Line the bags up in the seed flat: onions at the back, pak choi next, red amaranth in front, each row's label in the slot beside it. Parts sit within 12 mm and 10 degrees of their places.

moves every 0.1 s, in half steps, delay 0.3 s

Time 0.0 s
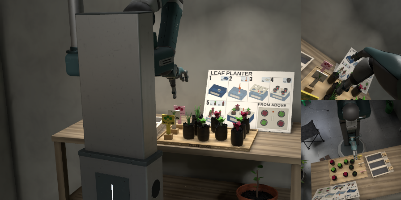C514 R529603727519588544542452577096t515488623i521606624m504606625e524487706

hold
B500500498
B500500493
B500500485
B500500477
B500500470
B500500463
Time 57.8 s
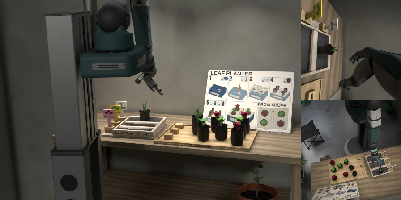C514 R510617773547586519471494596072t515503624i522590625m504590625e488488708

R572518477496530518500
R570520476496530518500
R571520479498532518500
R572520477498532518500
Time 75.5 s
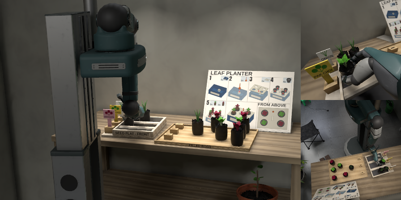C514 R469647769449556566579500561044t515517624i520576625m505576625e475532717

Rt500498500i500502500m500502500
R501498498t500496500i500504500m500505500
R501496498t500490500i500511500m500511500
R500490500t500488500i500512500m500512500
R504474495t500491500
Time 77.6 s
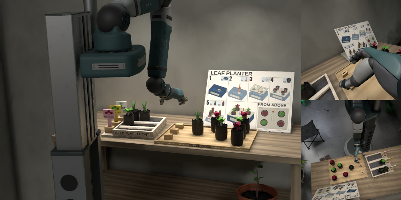C514 R525621737485564575598500520072t515503624i521590625m505590625e513503702

R589516466494518500500
R566530481496512501500
R541538493498506499500
R520532503
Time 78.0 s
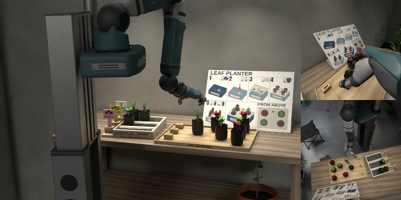C514 R545622728497567574600500504072t515503624i521590625m505590625e524501693

R508520503
R502508501
hold
hold
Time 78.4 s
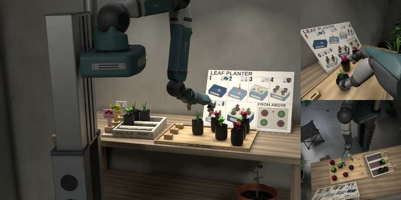C514 R551628728499568573600500501072t515503624i521590625m505590625e527507692

R501520509500498500500t500506500i500495500m499495500
R500542519
R498558525500496500500t500506500i500495500m500495500
R499564527500496500500t500505500i500495500m500495500
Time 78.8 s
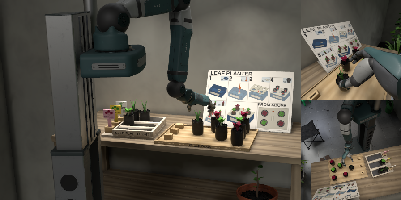C514 R551630729499568573600500502070t515504624i521589625m504589625e527509692

R498560525500496500500t500505500i500495500m500495500
R499550521500496500500t500505500i500495500m500495500
R500534513t500504500i500495500m500495500
R500518506t500499500i500495500m500495500
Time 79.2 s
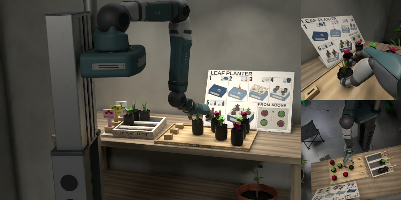C514 R551643735496568573600500505056t515511624i521582625m504582625e526522695

R499508502i499500500m500495500
Rt500503500i500499500m500501500
Rt500509500i500497500m500501500
hold
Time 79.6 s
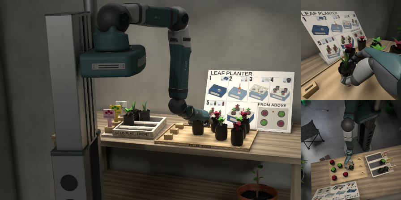C514 R550648737496568573600500506051t516512624i521578625m504577625e525527695

Ri500495499m500497499
Ri500494499
R500498500t499506499m500496499
R499488502m500497500
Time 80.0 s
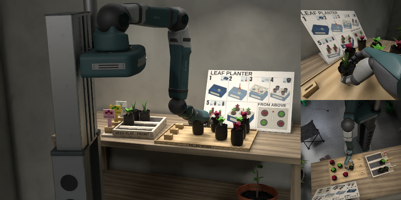C514 R550648737496568573600500506048t516515625i521578626m504578625e525527695

R494476504500498500500
R481466519500494500500
R465464532500490500500
R450464550500484500500t502506500
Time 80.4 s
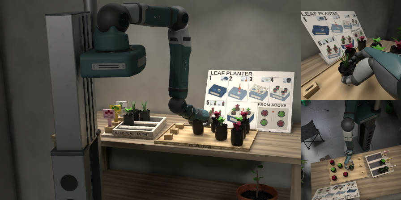C514 R550646737495568573600500506046t514516624i521577625m504577625e525524696

R437466563500480500500
R429470568500480500500
R428474572500480500500
R427476574500478500500
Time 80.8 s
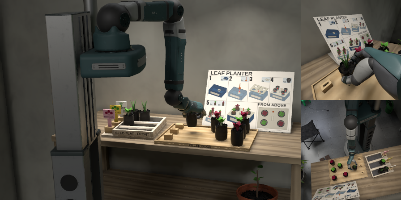C514 R540638747488568572599500517045t515516624i521576625m504576625e518517701

R425480573500480500500t501507499i499495500m500497500
R423482573502480501500
R425484573500480500500
R429490568500482500500
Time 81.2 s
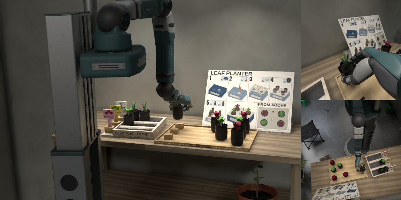C514 R525634763477568569595500532045t515517625i521576625m504576625e507512708

R436498562500484500500
R449508548500488500500
R465514532502492501500
R479516516
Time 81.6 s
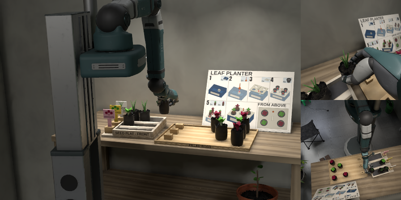C514 R510632777468568565590500544044t516517624i520576626m504575626e496512712

R492514506
hold
R498500499500500500500
hold
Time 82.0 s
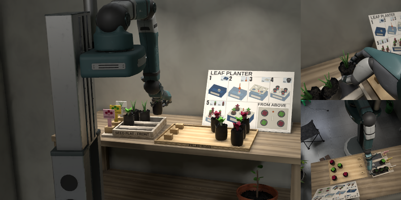C514 R505635782465568565588500548043t516517624i520576626m504575626e493516714

R500500500
R500502500
R496516501500498500500
R489530500
R491542501
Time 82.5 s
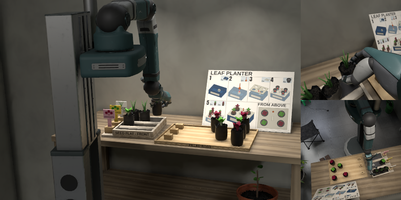C514 R504635782465568565588500548043t516517624i520576626m504575626e493516714

R496544501
R501538498
R501526498
R501512498
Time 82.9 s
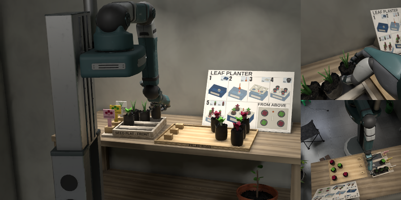C514 R503642782464568564587500549043t516517624i520576626m504575626e492524714

hold
hold
R500500500t500503500i500498500m500499500
R500502500t499500500i500500501m500501500
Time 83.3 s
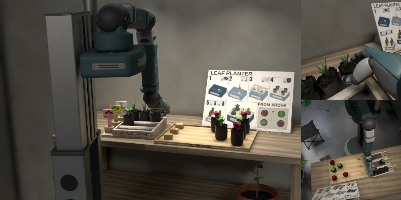C514 R503647782464568564587500549043t516517624i520576626m504575626e492528714

R500500500t500498500i500502500m500502500
Rt500496500i500504500m500505500
R500496500t500490500i500511499m500511500
R501490498t500486500i500513500m500513500
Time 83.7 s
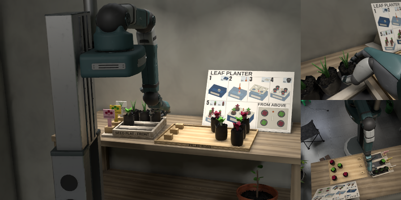C514 R503647782464568564587500549045t516516624i521577626m504576626e492528714

R502476494t500490500
R507462487498502499500
R520452473500506500500t500499500
R535448455500510500500
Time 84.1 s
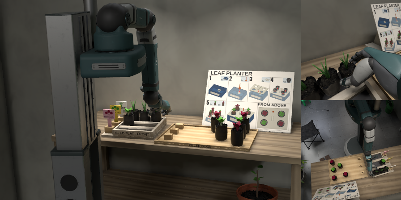C514 R503645782464568564587500549070t515504625i521589626m504589626e492526714

R548454436500512500500
R558464425500516500500
R564476421500518500500
R567482420500520500500
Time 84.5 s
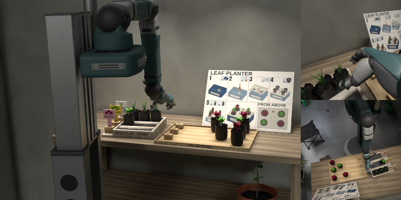C514 R510635773469568566590500543073t515503625i521591626m504590626e497514712

R567484420500520500500
R567486418500520500500
R567490418500522500500
R567490418500522500500
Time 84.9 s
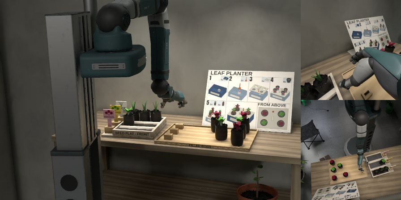C514 R524630755478568570596500530073t515503625i521591626m504590626e508508706

R567490418500522500500
R570490417500524500500
R569490418500524500500
R567490418500524500500
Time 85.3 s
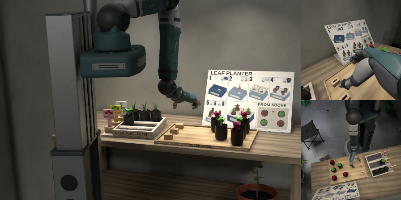C514 R539628738490568573599500513073t515503625i521591626m504590626e519506698

R567490418500524500500
R570490417498526499500
R570492417498526499500
R568492416500526500500
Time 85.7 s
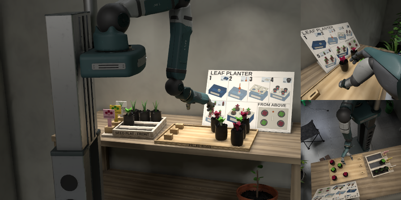C514 R553625721503568573600500495073t515503625i521591626m504590626e530504688

R569494418500526500500
R571496419498524499500
R569502425498522499500
R563508431501520498500
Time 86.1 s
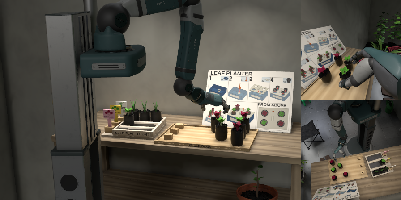C514 R570624701518568571597501475073t515503625i521591626m504590626e539502675

R551516446500516500500
R538518465500510500500
R523518483
R511516493
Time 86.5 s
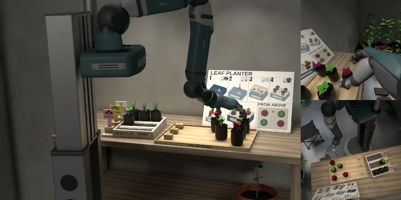C514 R582625689527568568593500463073t515503625i521591626m504590626e545504664

R505508498500500500500
hold
hold
R500500500
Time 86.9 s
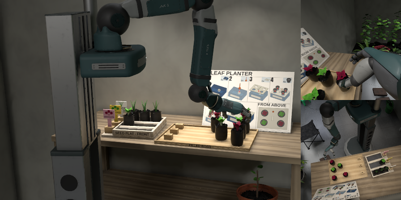C514 R585628687529568567592500461073t515503625i521591626m504590626e546507662

R499504502t500504500i501498500m500495500
R502520507500498500500
R505540515t500504500m500495500
R509558522500496500500t500504500i500498500m500495500
R510566527500496500500t500504500i500498500m500495500
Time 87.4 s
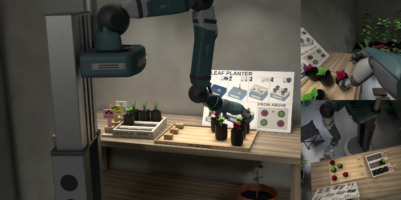C514 R585630688528568567592500461068t515505625i521589626m504587626e546509663

R508560524500496500500t500504500i500498500m500495500
R506550519500496500500t500504500i500497500m500494500
R505532510t500504500m500494500
R504518506t499504500i500497500m500494500
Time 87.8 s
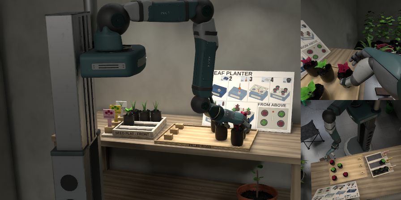C514 R587643693526568568593500464060t516510625i521587626m504581626e546521666

Rt499499500i500497500m500494500
R500502500m500500499
Ri500497499
Ri500496500
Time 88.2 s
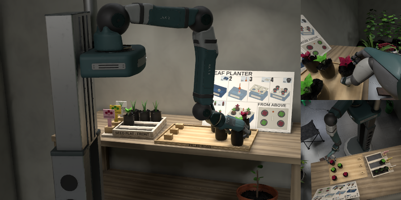C514 R588648695525568569594500465053t515512625i521584626m504576626e546526667

Ri500495500
Ri500495500
Ri500495500
Ri500494500
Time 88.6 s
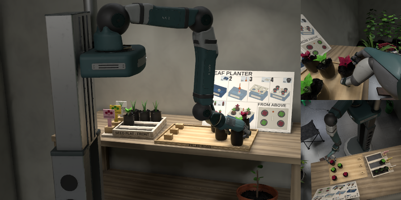C514 R588648695525568568594500465052t515511625i521579626m504576625e546526667

Rt500502500i500499500
Rt501507499i500497499m500499500
Rt501509499m500498500
Ri500495499m500497500
